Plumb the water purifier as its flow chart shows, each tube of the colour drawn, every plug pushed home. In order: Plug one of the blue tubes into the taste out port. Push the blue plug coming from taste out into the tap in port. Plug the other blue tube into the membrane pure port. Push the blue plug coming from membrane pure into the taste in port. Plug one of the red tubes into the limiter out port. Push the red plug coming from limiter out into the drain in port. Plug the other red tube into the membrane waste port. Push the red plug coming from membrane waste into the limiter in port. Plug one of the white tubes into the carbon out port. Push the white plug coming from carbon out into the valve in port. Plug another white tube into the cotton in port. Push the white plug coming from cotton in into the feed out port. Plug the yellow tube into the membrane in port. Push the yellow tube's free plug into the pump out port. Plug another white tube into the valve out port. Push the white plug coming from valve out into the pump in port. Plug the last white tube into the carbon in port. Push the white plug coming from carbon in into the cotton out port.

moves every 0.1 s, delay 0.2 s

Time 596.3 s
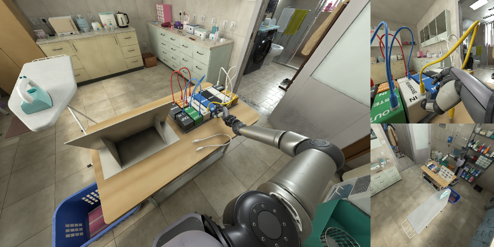C548 R543626390425545549540470587012t514523591i514557591m505537562r492534555e592577291 E472548

R500499495500501500500t500498500i500502500
R501499489
R504499480498504501500
R506499474497506502500
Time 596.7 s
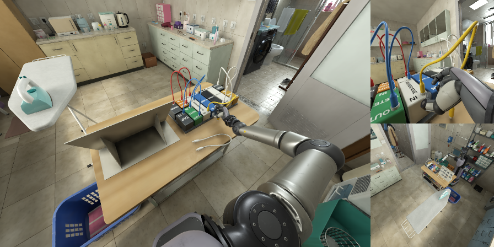C548 R543626390426545550540470587013t514522591i514558591m505537562r492534555e592577290 E472548

R508499472495510504500
R508500473493513506500
R508501476492516508500
R508502477491518509500e507494486
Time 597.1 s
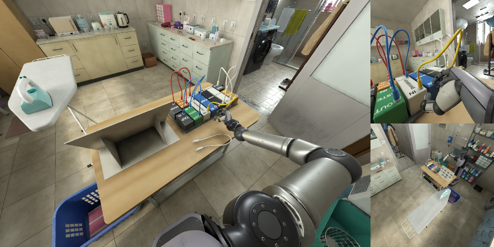C548 R545626382428544554548475584014t514521591i514558591m505537562r492534555e596577283 E472548

R508502478491519510500e505492490
R508502479491518510500e504491492
R506501483493515509500e503493494
R505501488495511507500e502494497
